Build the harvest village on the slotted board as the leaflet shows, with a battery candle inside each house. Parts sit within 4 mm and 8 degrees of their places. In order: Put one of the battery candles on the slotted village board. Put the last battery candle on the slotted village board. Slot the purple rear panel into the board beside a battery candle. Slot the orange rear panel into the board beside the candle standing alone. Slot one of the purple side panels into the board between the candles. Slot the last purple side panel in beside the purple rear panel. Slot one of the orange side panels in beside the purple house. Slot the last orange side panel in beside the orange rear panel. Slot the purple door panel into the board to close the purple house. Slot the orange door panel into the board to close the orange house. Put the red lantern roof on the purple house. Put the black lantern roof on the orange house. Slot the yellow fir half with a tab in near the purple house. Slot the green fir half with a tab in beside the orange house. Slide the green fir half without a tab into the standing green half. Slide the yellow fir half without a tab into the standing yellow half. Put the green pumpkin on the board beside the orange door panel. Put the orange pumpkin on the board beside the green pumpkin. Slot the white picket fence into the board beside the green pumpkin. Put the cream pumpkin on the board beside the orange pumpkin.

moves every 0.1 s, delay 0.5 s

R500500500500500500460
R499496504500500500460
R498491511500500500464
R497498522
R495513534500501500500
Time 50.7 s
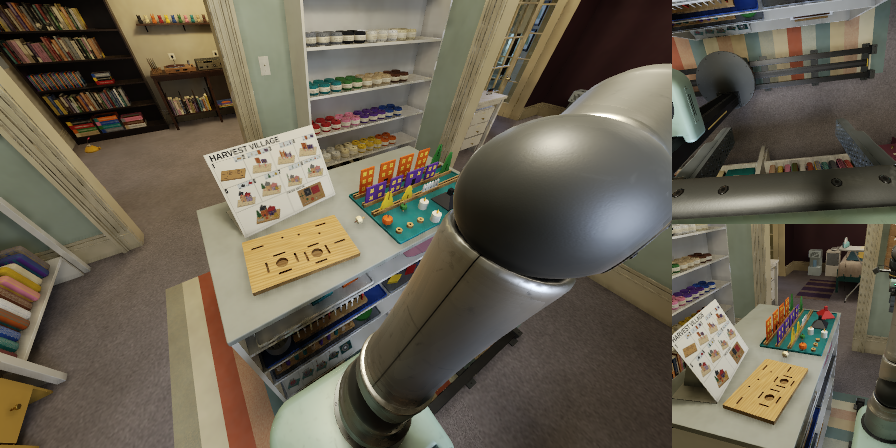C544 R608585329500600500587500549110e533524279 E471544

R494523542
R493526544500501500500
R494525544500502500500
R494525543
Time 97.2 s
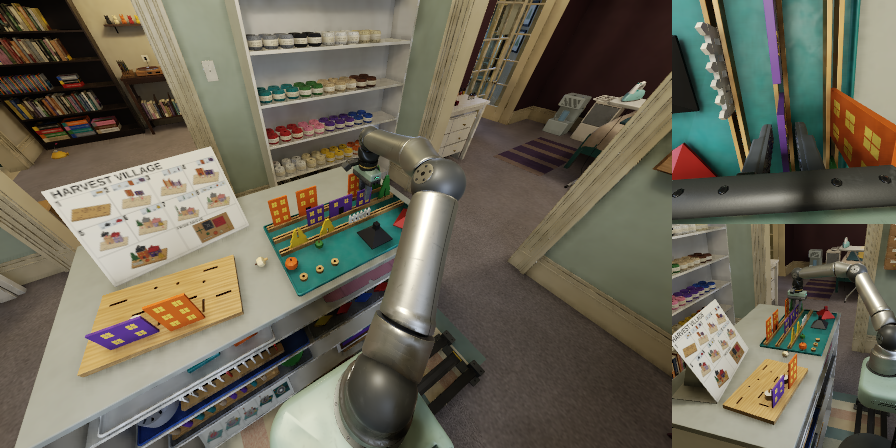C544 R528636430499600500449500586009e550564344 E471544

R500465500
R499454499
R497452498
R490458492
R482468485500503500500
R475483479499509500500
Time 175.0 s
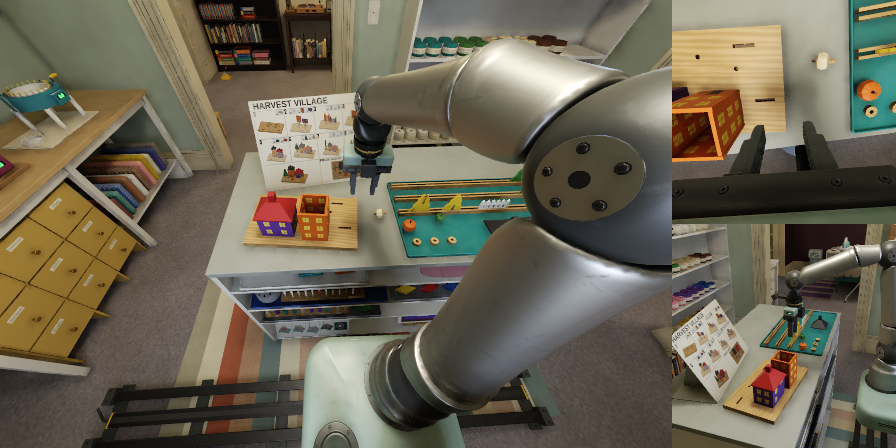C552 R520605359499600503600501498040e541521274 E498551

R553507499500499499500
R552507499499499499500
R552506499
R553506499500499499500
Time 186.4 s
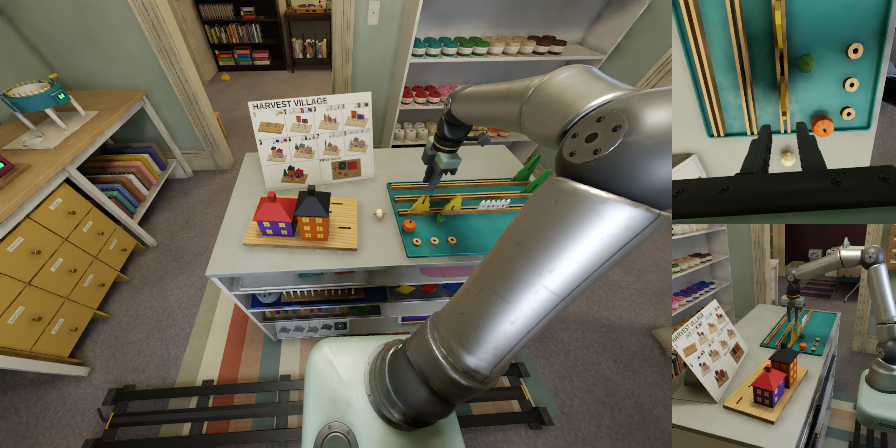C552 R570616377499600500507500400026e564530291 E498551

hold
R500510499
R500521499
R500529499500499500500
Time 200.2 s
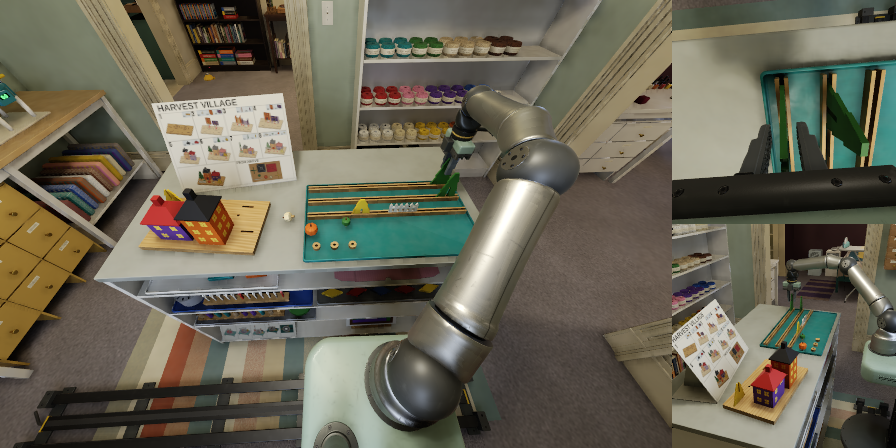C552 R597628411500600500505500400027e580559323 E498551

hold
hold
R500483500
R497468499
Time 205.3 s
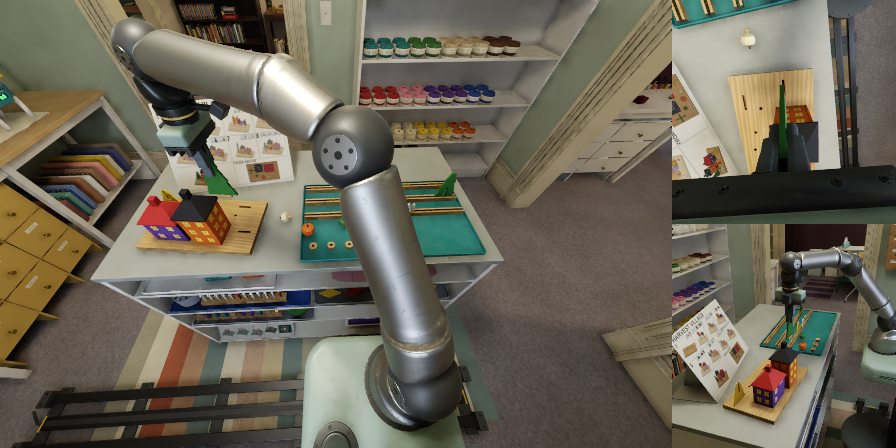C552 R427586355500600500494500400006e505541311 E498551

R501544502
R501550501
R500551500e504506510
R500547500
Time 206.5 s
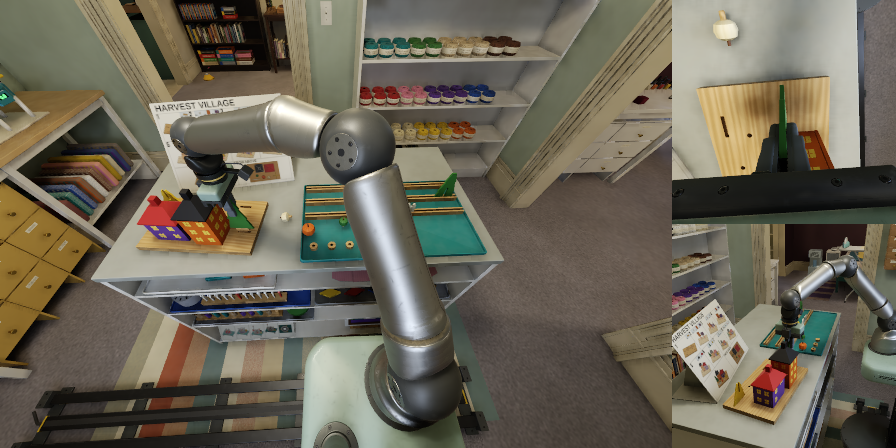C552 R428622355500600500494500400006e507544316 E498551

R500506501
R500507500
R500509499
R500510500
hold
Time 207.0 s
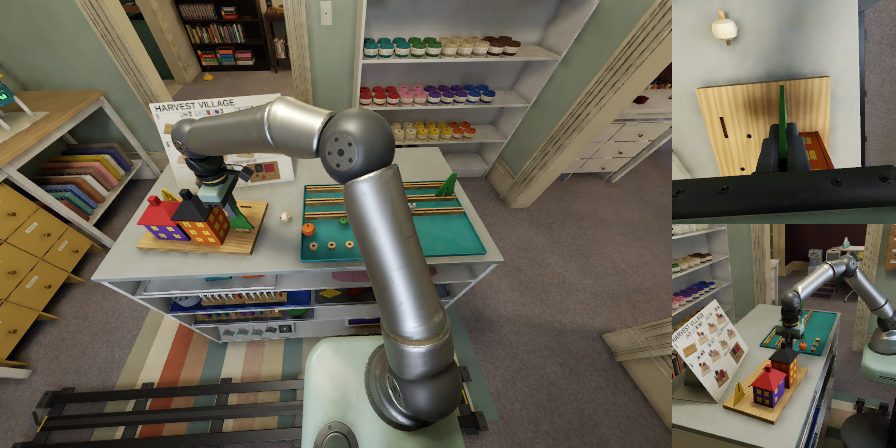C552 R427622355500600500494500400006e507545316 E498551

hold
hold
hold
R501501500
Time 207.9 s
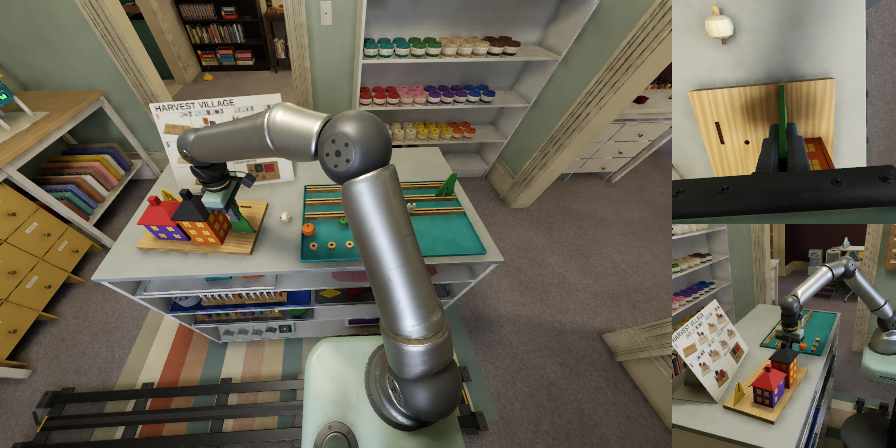C552 R427627355500600500494500400006e506546317 E498551

hold
R499491500
R500475500
R502461500e505493494
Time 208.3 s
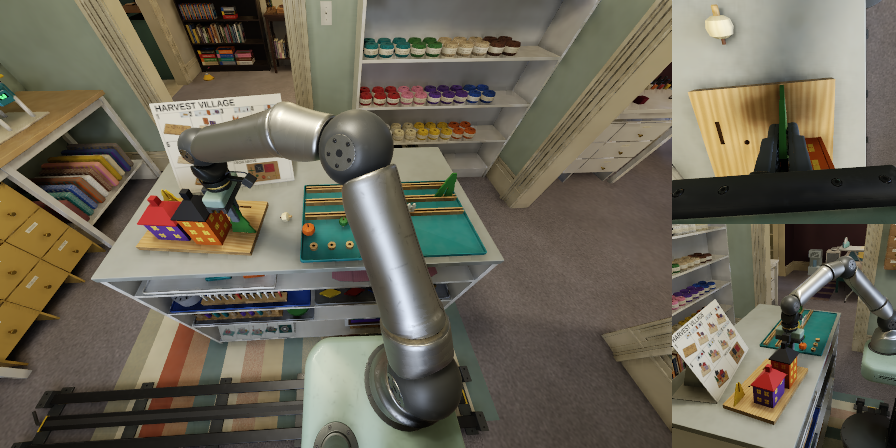C552 R428627355500600500494500400016e506545317 E498551

R504453501
R514457503500500500510
R529469506
R543483511499499499500
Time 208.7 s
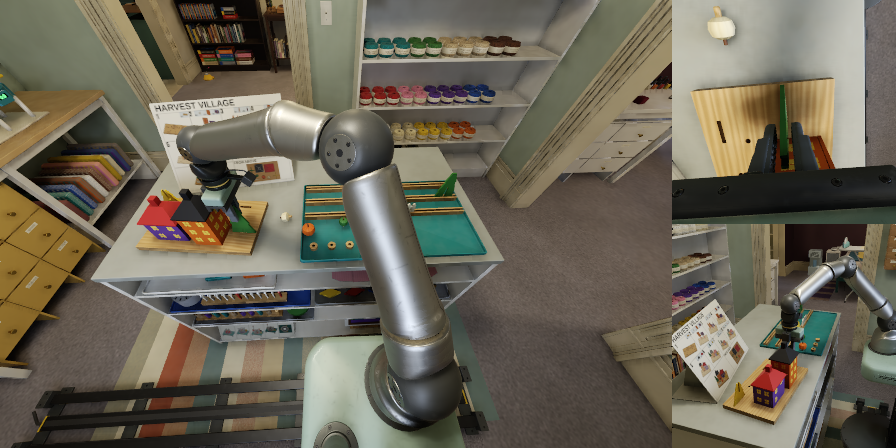C552 R428624355500600500494500400016e507545316 E498551

R548494512e531486490
R550500511500499500500e532486489
R551502512500499500500
R550502512500499500500
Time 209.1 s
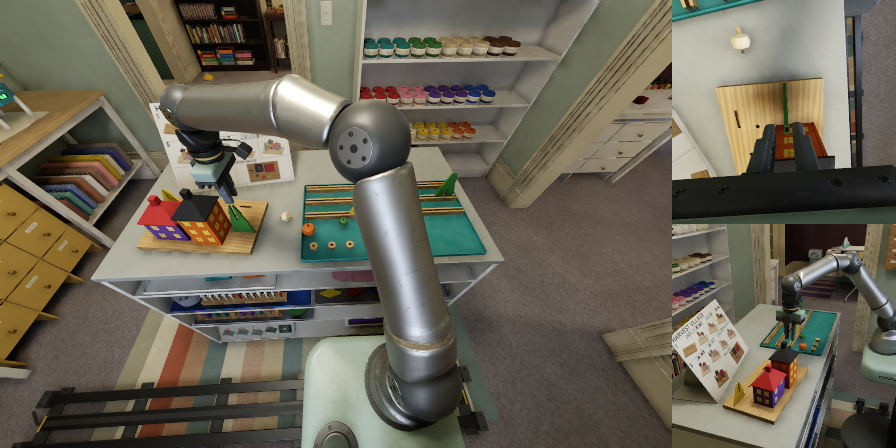C552 R432606356499600501494501400026e510540312 E498551

R550502512500499500500
R551501512
R550501512500499499500
R550502512e518495489
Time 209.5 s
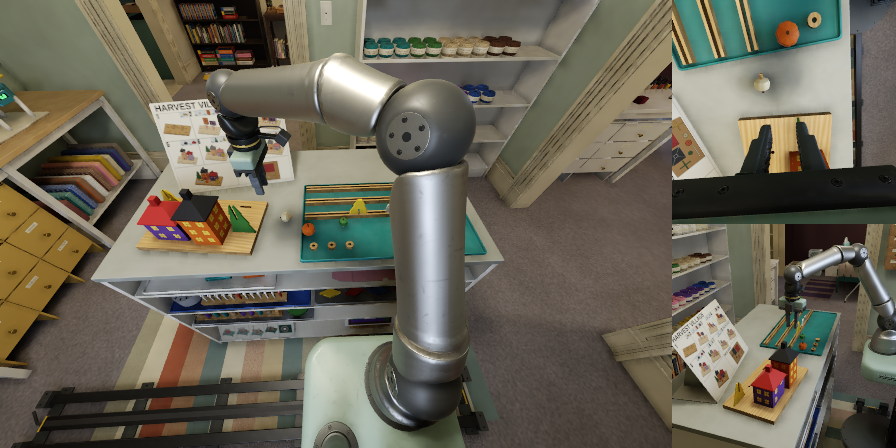C552 R454603361500600500496500400026e523534307 E498551

R551502512500499500500e518496491
R551502512
R550502511500499500500
R551502512
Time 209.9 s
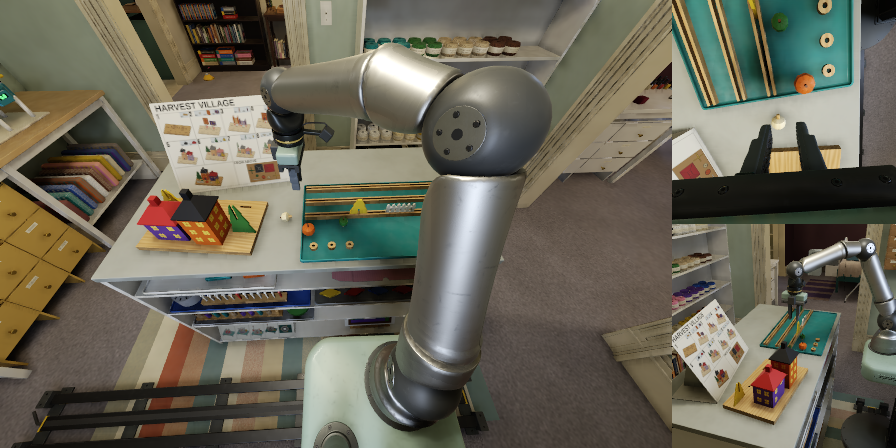C552 R476604367500600500497500400026e533529300 E498551

R551501512500499500500
R550502512
R550502512500499499500e516503502
R550502512
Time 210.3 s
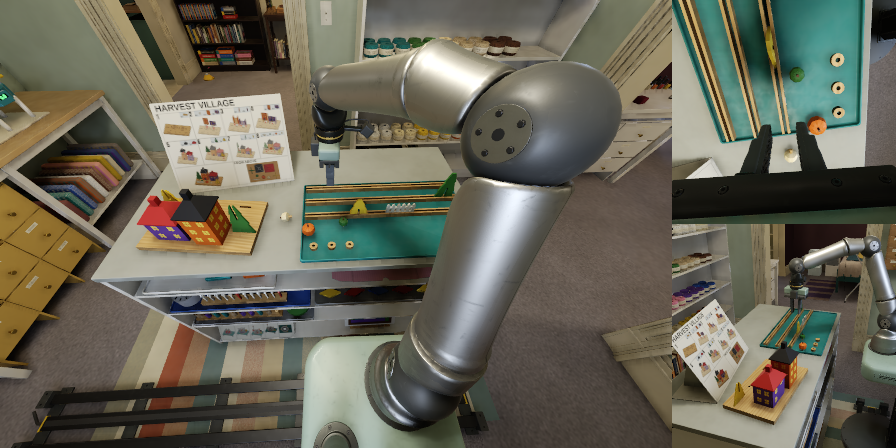C552 R499605372499600500498500400026e541527295 E498551

R551502512500499500500
R550502512
R550502512500499500500
R551502512
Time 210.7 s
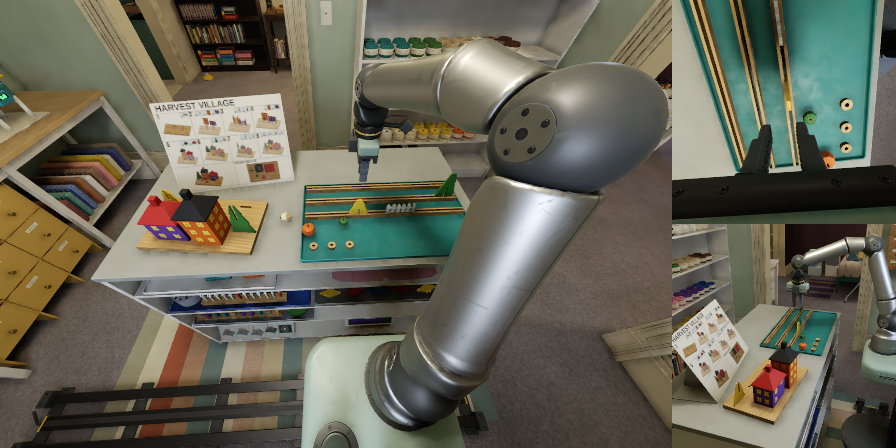C552 R522606377499600500500500400026e546526293 E498551

R551502512500499499500e521509509
R551502512e523511510
R550502512500499500500
R550502512
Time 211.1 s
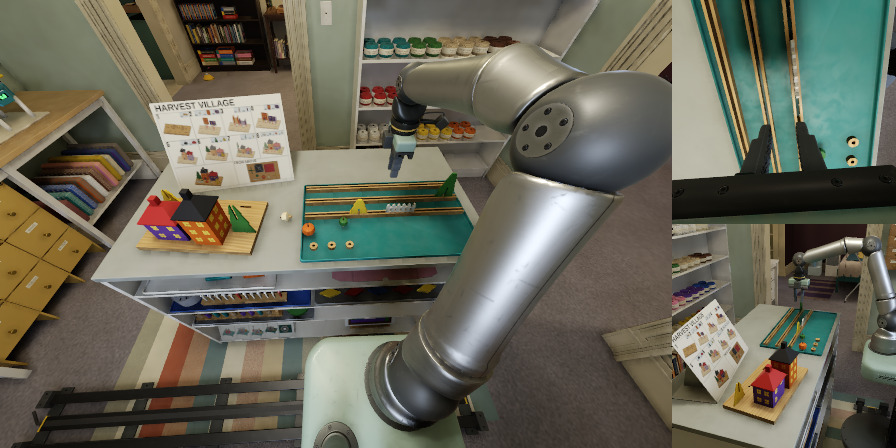C552 R544607383499600500501500400026e553528294 E498551

R550502512
R550502511500499499500
R550502512
R542505510500499500500e521518512
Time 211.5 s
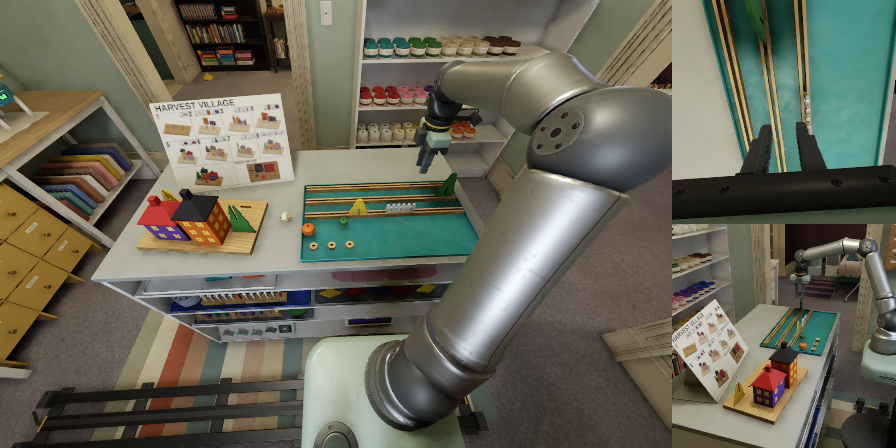C552 R567607388500600500503500400026e562532298 E498551

R528510507e517514508
R515510504
hold
R500501500
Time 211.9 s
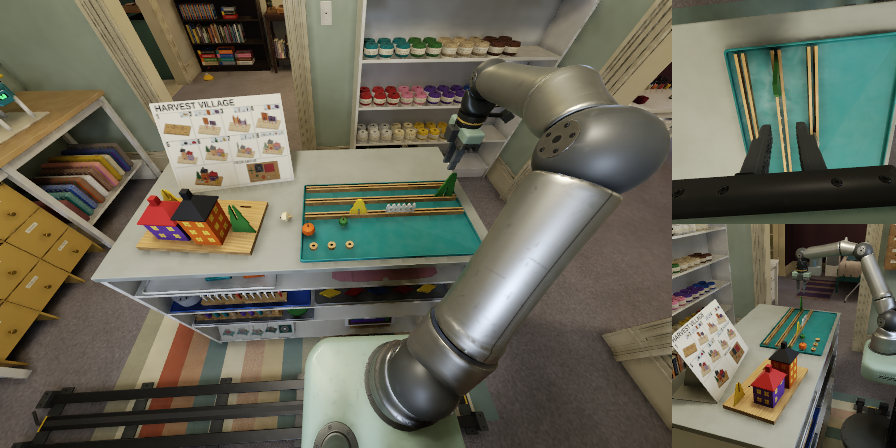C552 R589608393500600500504500400026e571538304 E498551

hold
hold
R500513498
R500527497
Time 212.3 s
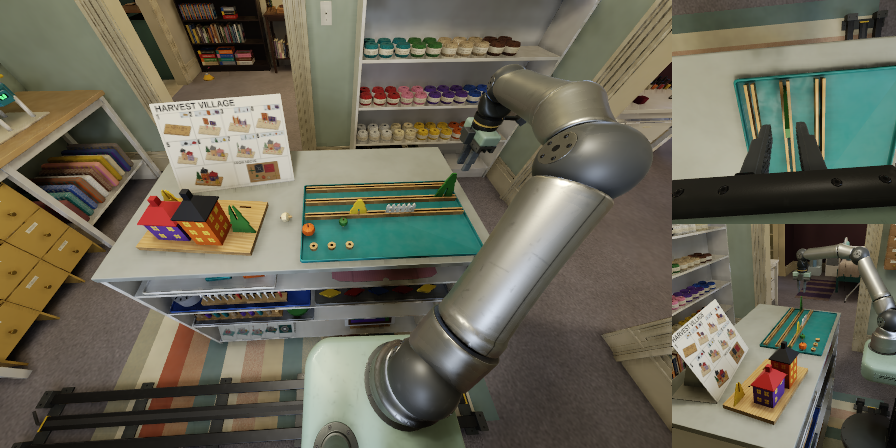C552 R600612396500600500505500400026e578545308 E498551

R500535498
R500537499
R500532500
R500523500
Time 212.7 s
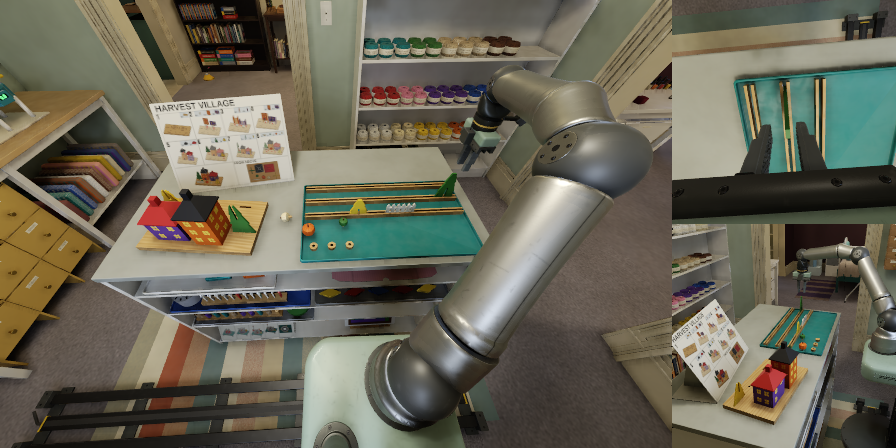C552 R600612396500600500505500400026e578545308 E498551

R499512500
hold
hold
hold
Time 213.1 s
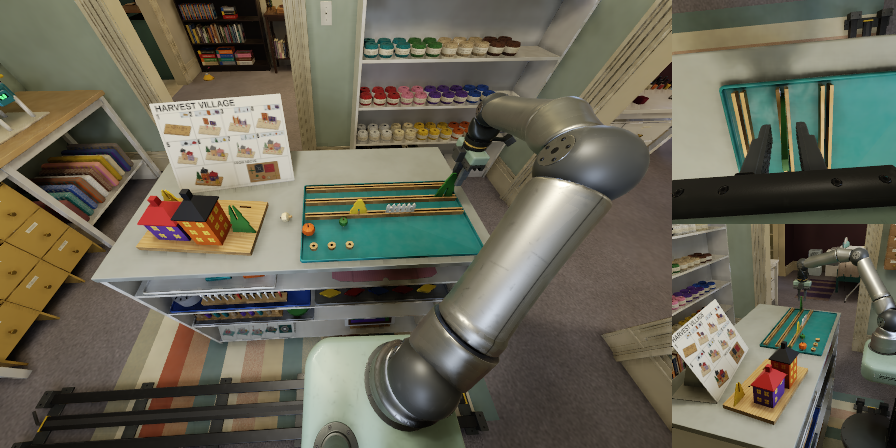C552 R600628395500600500505500400026e580547309 E498551

R500500500500500500474
hold
hold
hold
hold
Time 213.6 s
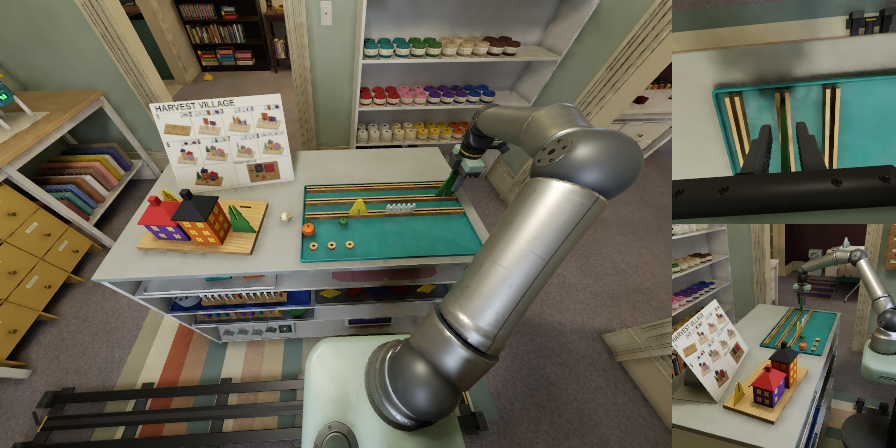C552 R600632395500600500505500400026e581548310 E498551

hold
R500484500e500497495
R499470500e497494493
R495468497501498500500
R488475496500495500500
R481482493500491500500
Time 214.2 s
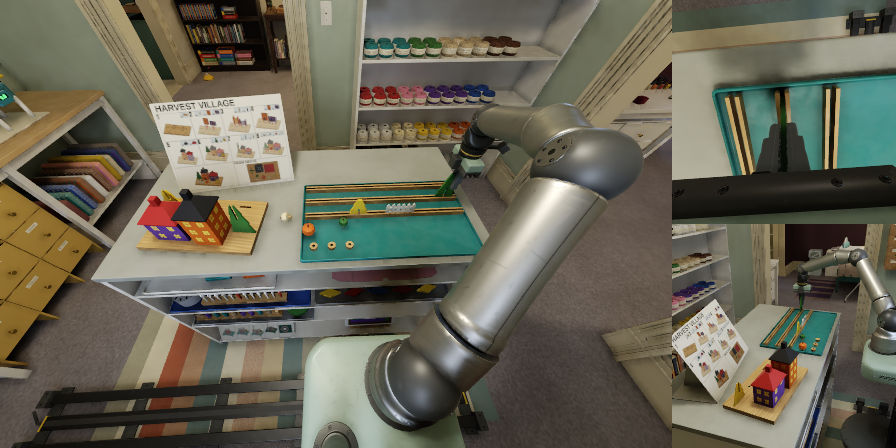C552 R600632395500600500505500400005e581548310 E498551

R475488491500486500500
R471490488500484500500
R467489488500483500500
R466489487499482500500
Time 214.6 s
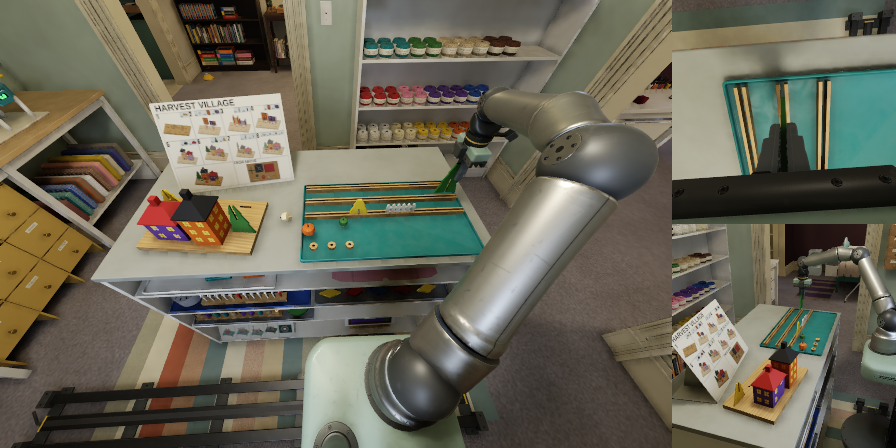C552 R598621394500600501507501400005e579545308 E498551

R465489487499482500500e489488486
R465489487500483500500e490489486
R467489487500483500500
R466490487499483501500
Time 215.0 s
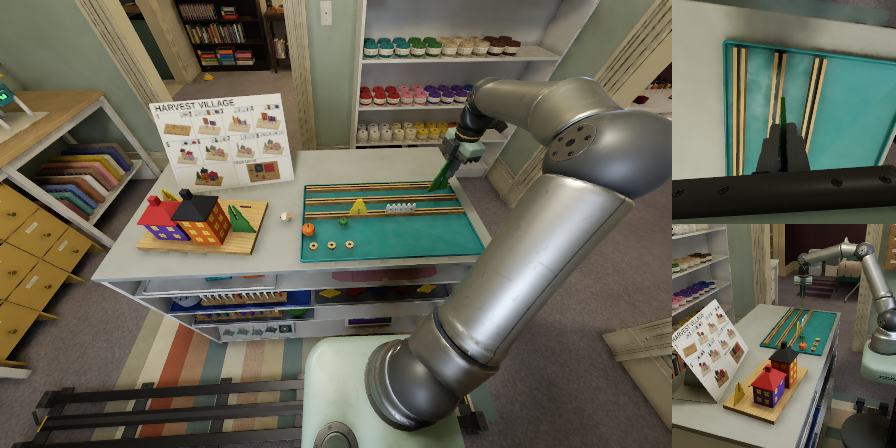C552 R587615390500600501528501404005e574539302 E498551

R466490487499483501500
R466489487500483500500
R466489487500483500500
R466489487500482500500
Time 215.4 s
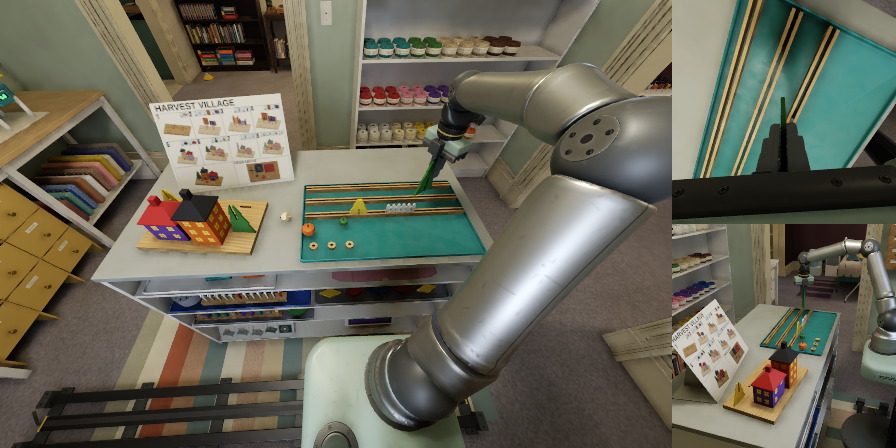C552 R571610384501600501553500415005e569533296 E498551

R466489487500482500500
R466489487500483500500e490495490
R466490488499483501500e491495491
R467489488499483501500e488495491
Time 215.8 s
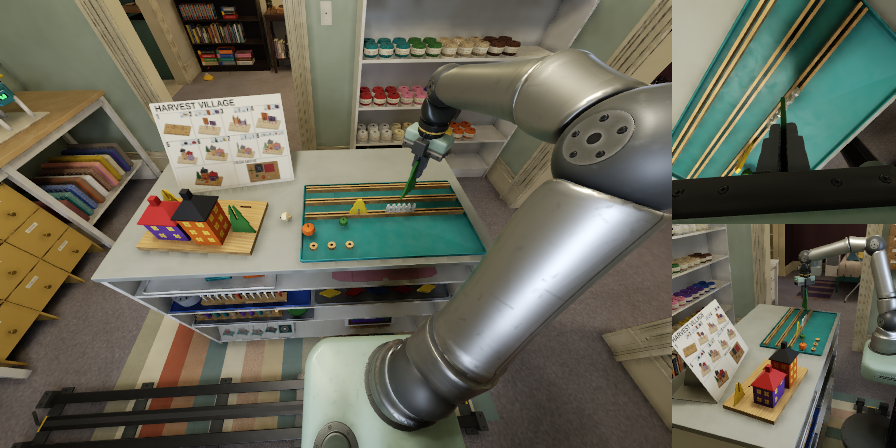C552 R556606378500600501574500432005e562528290 E498551

R466489487500483500500e487495491
R466489487500483500500
R467490488500483500500
R471491489500485500500
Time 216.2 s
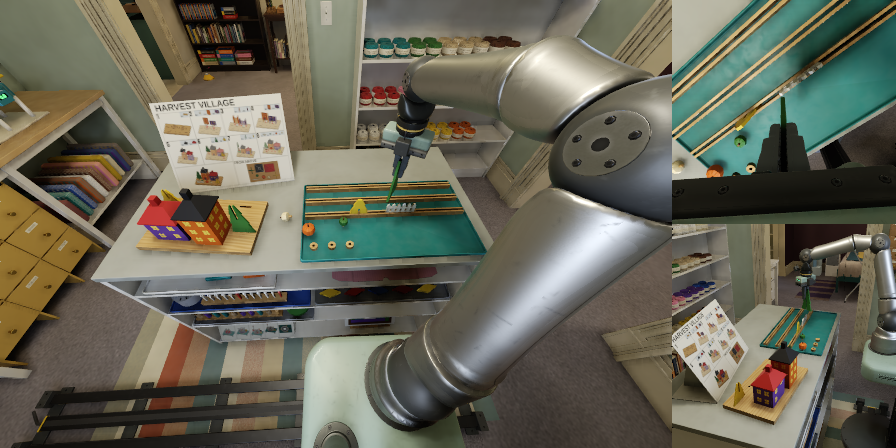C552 R541601372500600501589500455005e556525285 E498551

R478493491500489500500
R488496496499494500500
hold
R500500500500500501500
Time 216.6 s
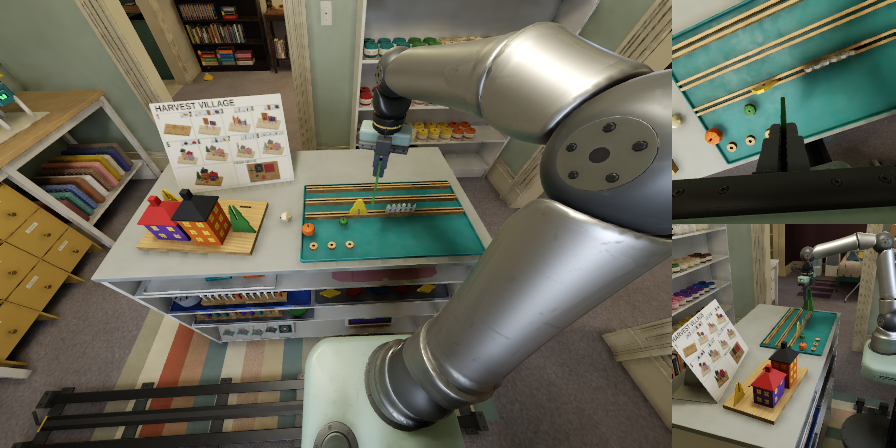C552 R526596367500600500598500480005e550523281 E498551

hold
hold
R501500501
B500505500
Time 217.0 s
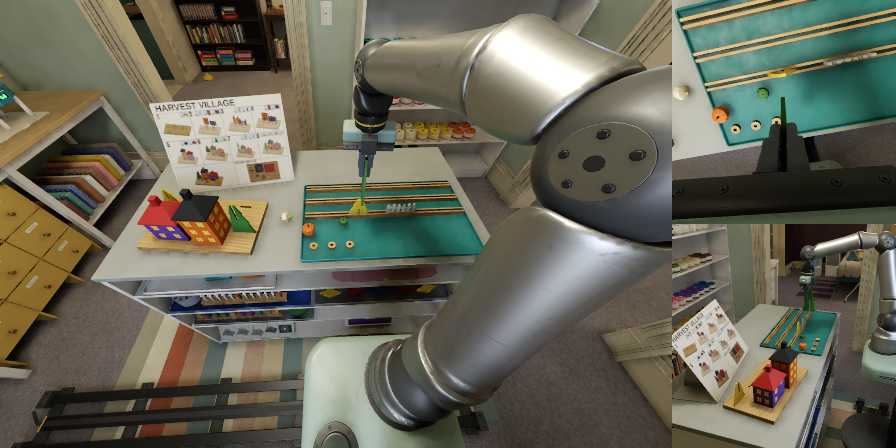C552 R518594364500600500600500494005e546522279 E498551

B500515500
B500526500
B499536500
B499544500
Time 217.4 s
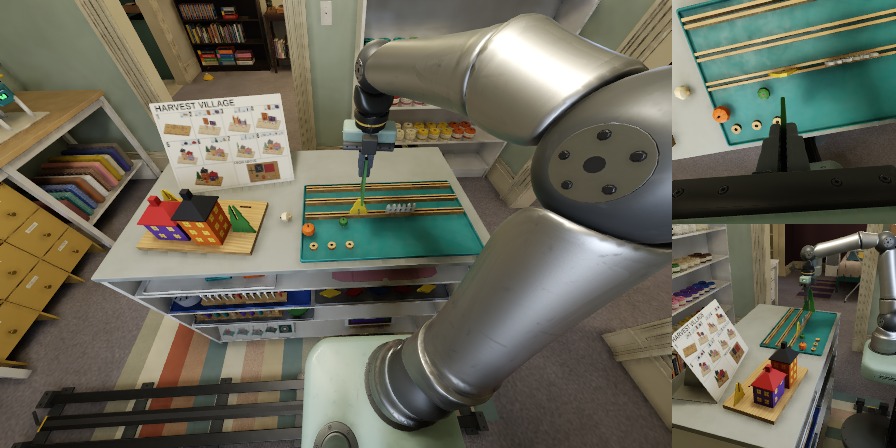C552 R518594364500600500600500494005e546522279 E498551

B500551500
B499558499
B498562499
B499565500
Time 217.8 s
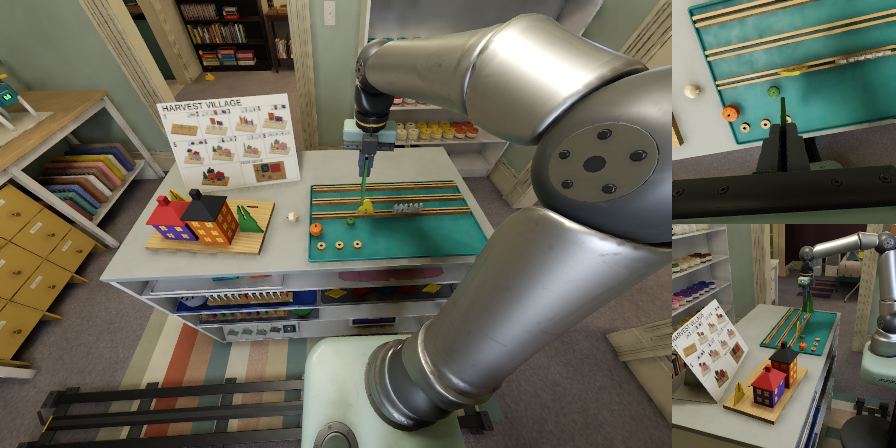C552 R518594364500600500600500494005e548522279 E498551

B499565500
B498565500
B499563500
B499559500
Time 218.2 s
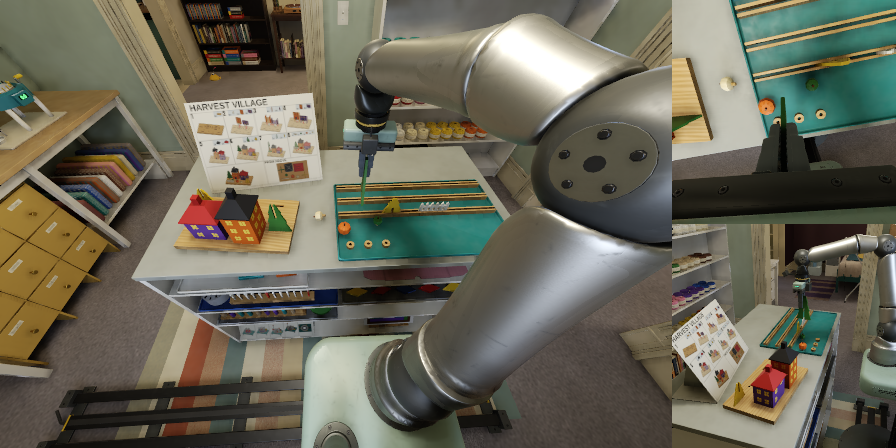C552 R518594364500600500600500494005e550522279 E498551

B499553499
B499546499
B499537500
B500528500
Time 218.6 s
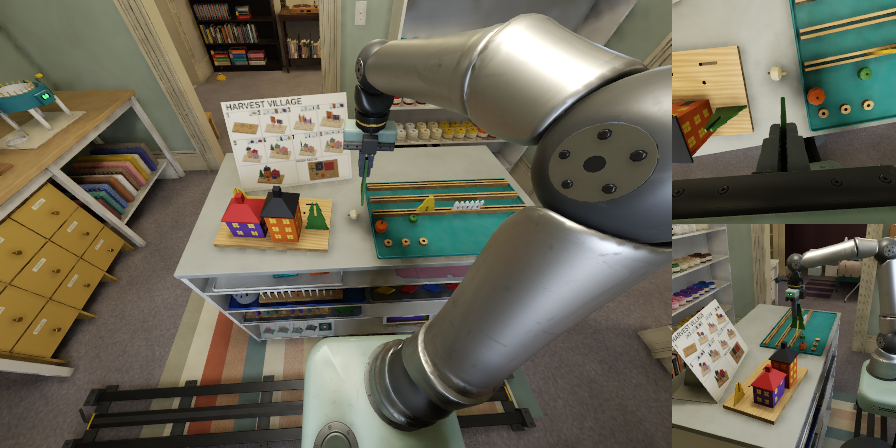C552 R518594364500600500600500494005e550522279 E498551

B499519500
B499509500
hold
hold
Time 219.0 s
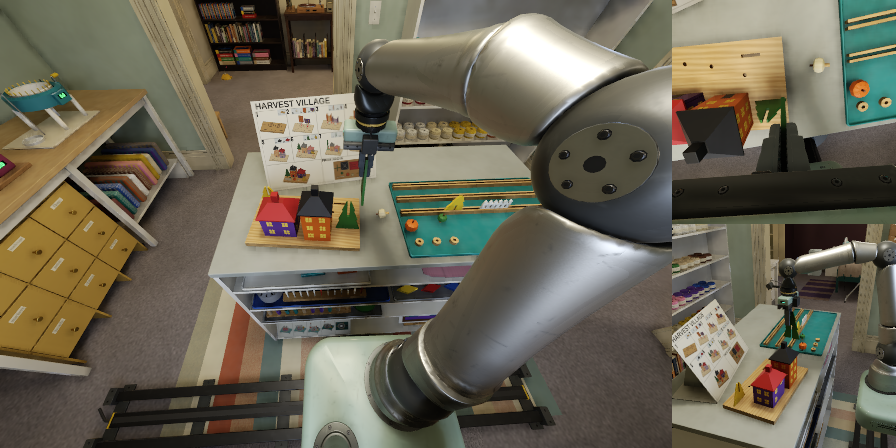C552 R518594364500600500600500494005e549522279 E498551

hold
hold
hold
hold
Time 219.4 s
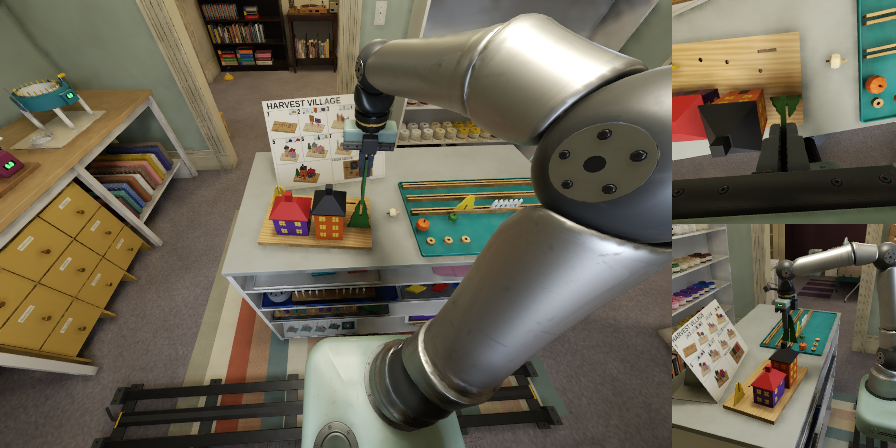C552 R518594364500600500600500494005e546522279 E498551

R500504500
R500508499
R500506499
hold
hold
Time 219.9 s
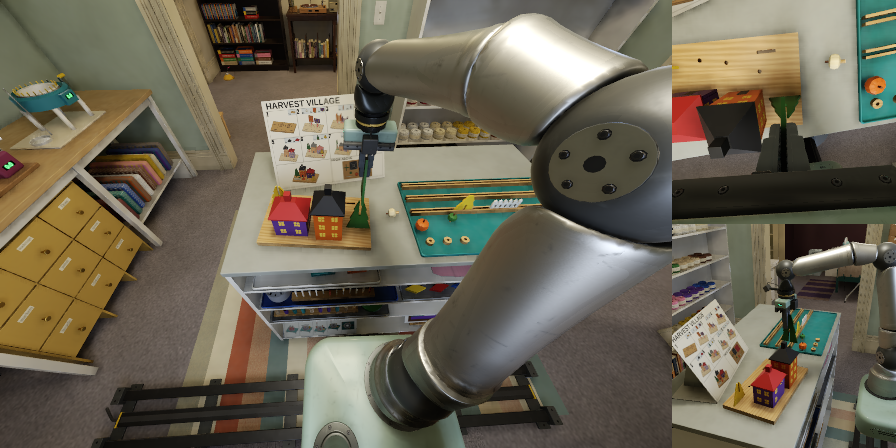C552 R518594364500600500600500494005e546522279 E498551

R500505500
R500511500
R500515500
R500518500
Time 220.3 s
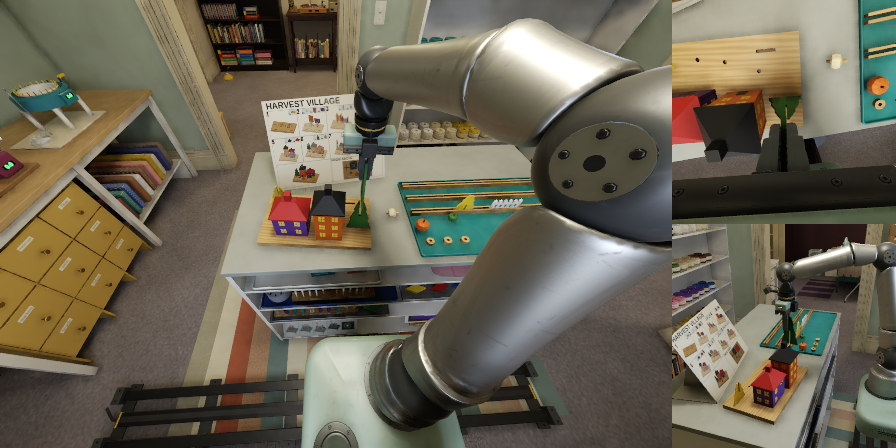C552 R518596364500600500600500494005e546522279 E498551

R500519500
R500519500
R500518500
R500516500
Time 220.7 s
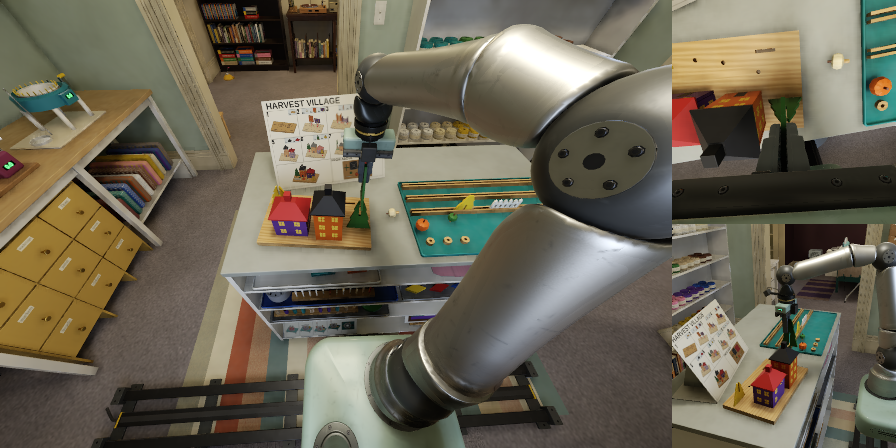C552 R518599364500600500600500494005e547522279 E498551

R500512500
R500509500
hold
R500501500
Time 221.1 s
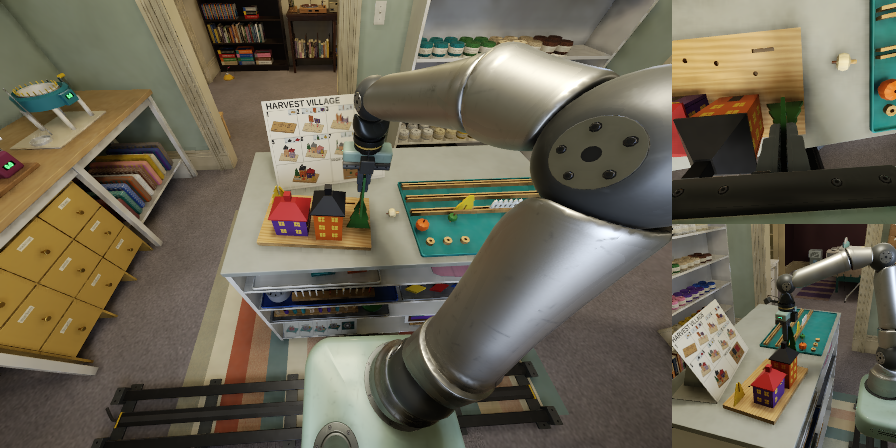C552 R518608364500600500600500494005e549523282 E498551

hold
hold
R500502500
R500506500
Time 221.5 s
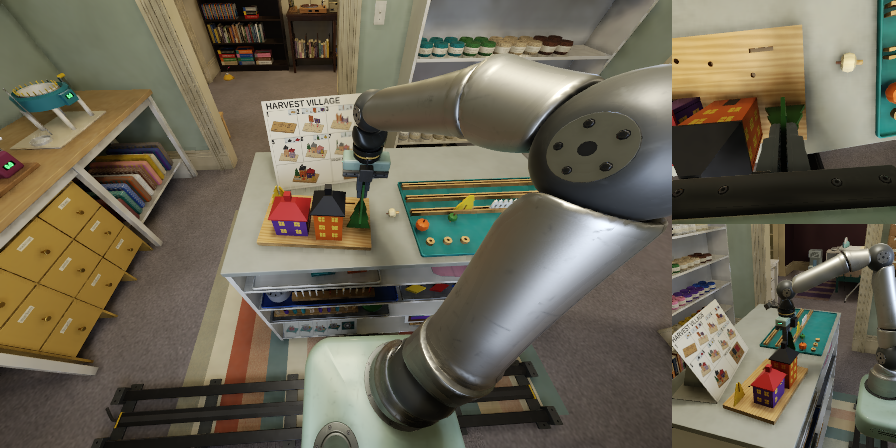C552 R518613364500600500600500494005e550524284 E498551

R500514500
R500520500e508504510
R500523500e509505511
R500522500e507505511
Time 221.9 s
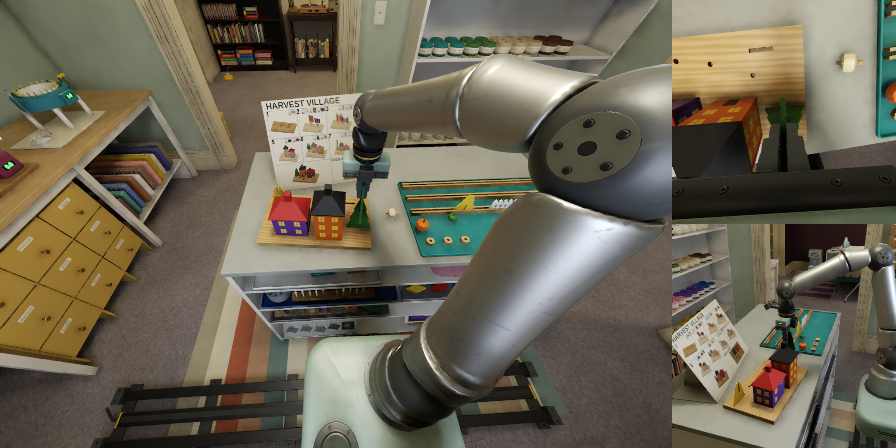C552 R518613364500600500600500494005e550524284 E498551

R500521500
R500519500
R499511500
R500503500
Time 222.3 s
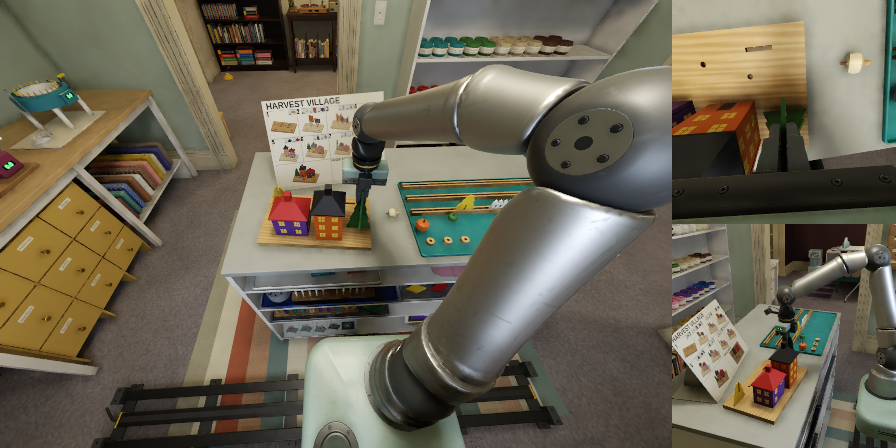C552 R518620364500600500600500494005e552525287 E498551

hold
hold
R500500500500499500511
hold
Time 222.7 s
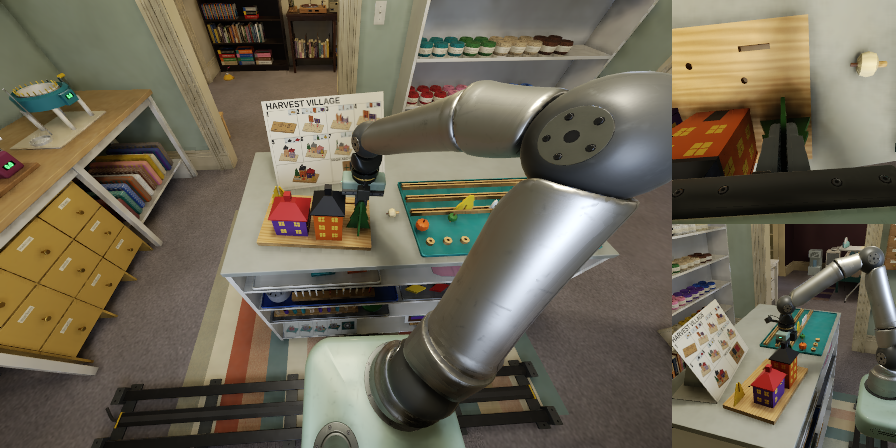C552 R518629363500600500600500494005e555527292 E498551

hold
hold
hold
hold
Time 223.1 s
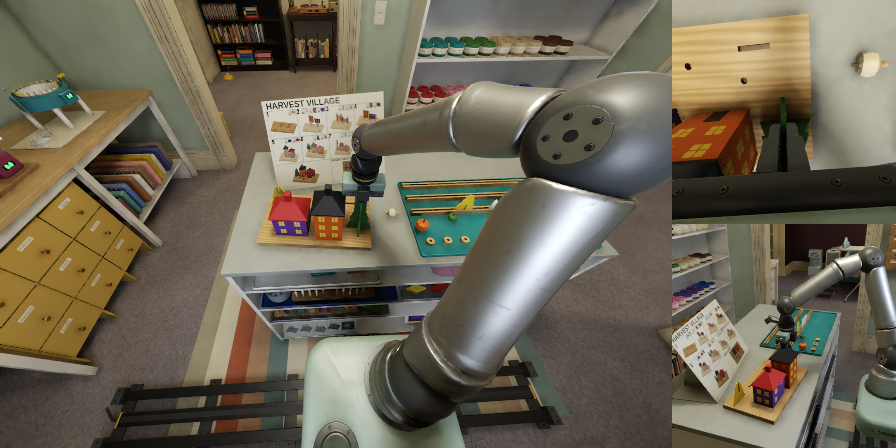C552 R518629364499600500600501494005e555528293 E498551

R500491500
R500475500
R500461500
R500453500
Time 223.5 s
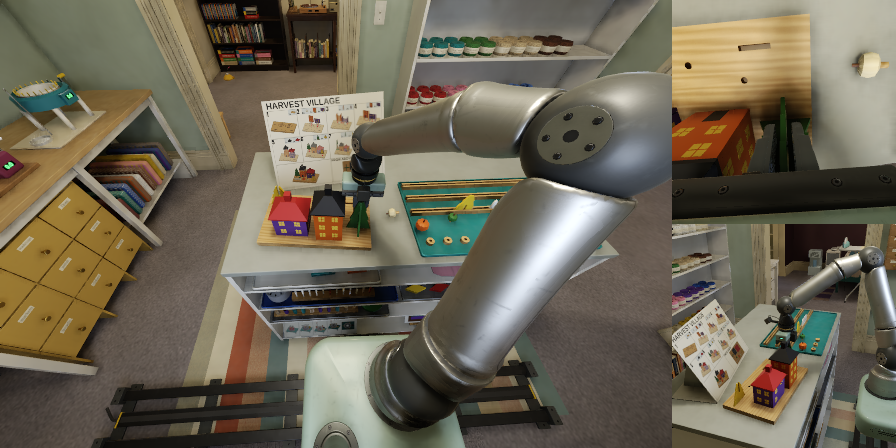C552 R518629364499600500600501495016e555528293 E498551

R504457500500502500510
R511470501500504500500
R521485503499508500500e502499494
R530498506499514500500e507501499
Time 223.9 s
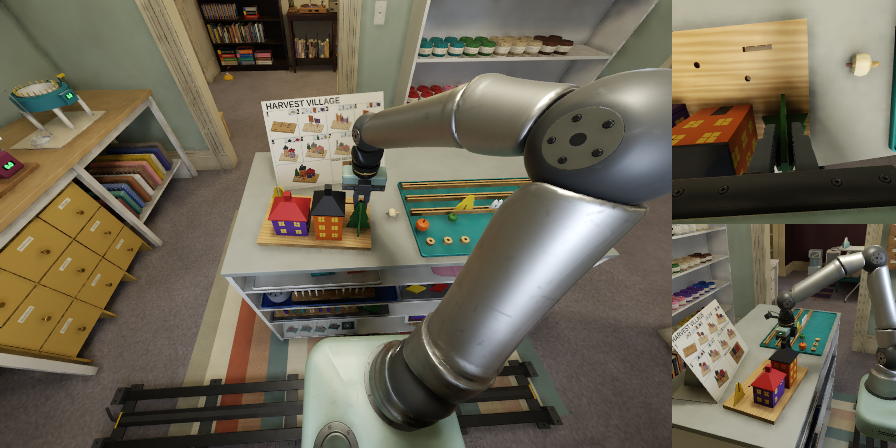C552 R518621364499600500600501495016e553526290 E498551

R536505507500517500500e508501500
R539506507500518500500e509502501
R541506507500518500500e511502503
R541507507500518499500e512503504
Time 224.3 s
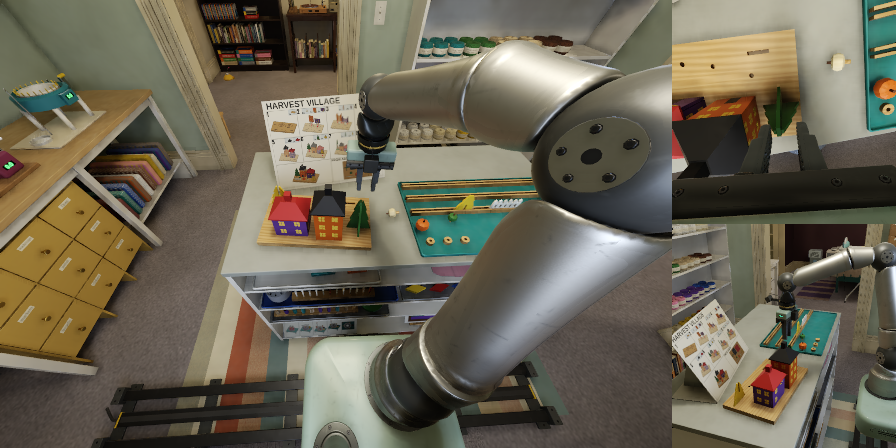C552 R521605364500600501600501490026e548523281 E498551

R541507507500518499500
R541507507500518500500
R541506507500518500500
R541506508500518500500
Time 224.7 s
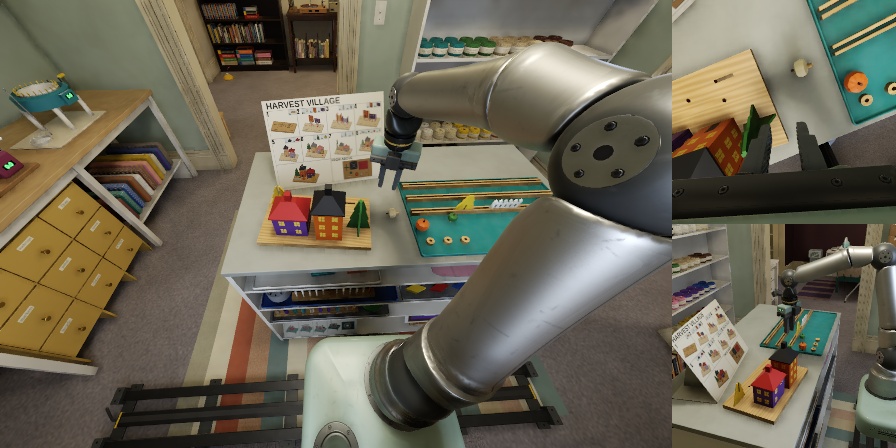C552 R538607367499600500594501465026e552523281 E498551

R541507508500518500500
R541507507500518499500
R540506507500518499500e518508508
R540506507500518500500
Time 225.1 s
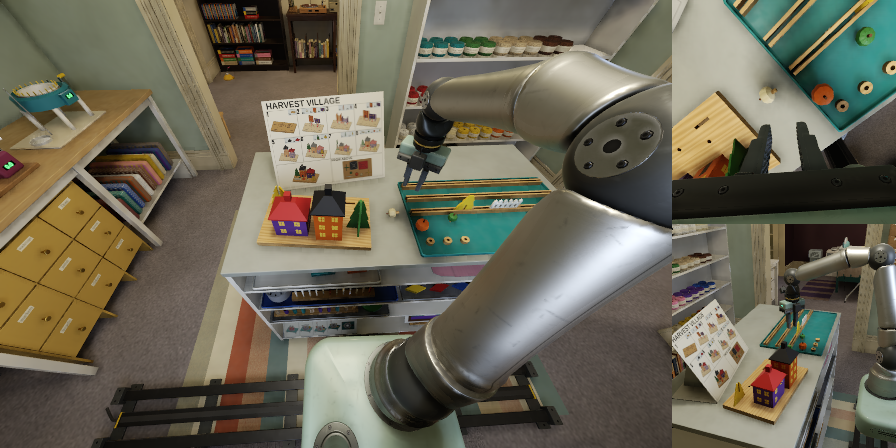C552 R556610370499600500580500440026e557525283 E498551

R542507507500518500500
R541507507500518499500
R540506508501518499500
R540506508501517500500
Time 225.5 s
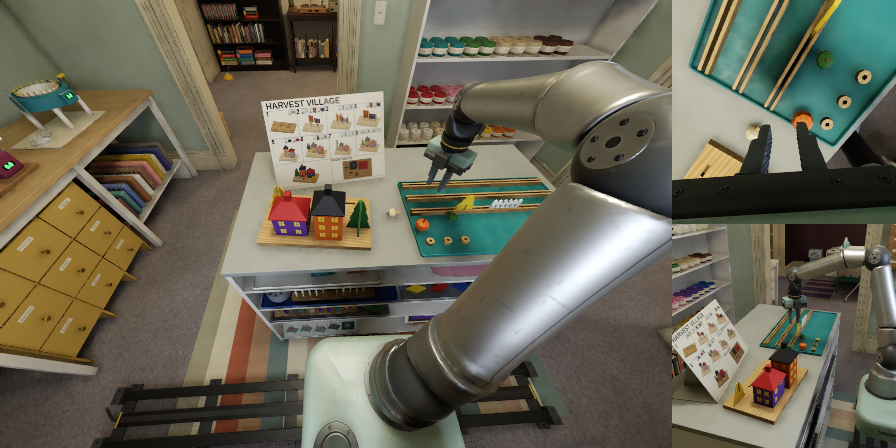C552 R574612373500600500560500420026e564528287 E498551

R540506507500517500500
R538507507500517500500e519515511
R530508505500513500500
R518512503500508499500
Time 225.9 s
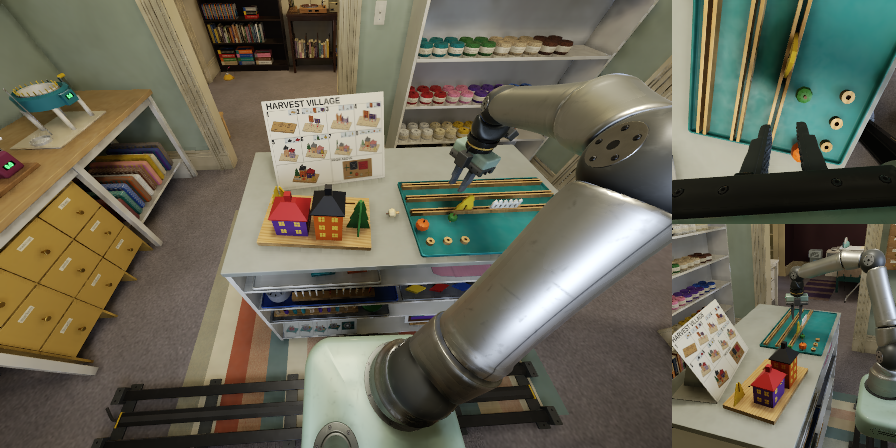C552 R592615376500600500536500407026e572532291 E498551

R507510502
R502505501500501500500
hold
hold
